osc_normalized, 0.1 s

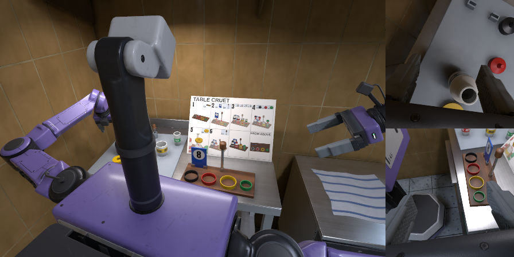R 378 -322 341, -7 84 -53, 98 15 11, 94. L 519 555 140, 36 20 -91, 48 -88 0, 76. Base. Camera -185 -207 648, 80 35 -48, 38 -92 -3

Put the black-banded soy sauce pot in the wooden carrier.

[0.000, 0.000, 0.000, 0.000, 0.000, 0.000, -1.00, -0.029, -0.080, 0.005, -0.004, 0.019, -0.048, -0.61, 0.000, 0.000, 0.000]
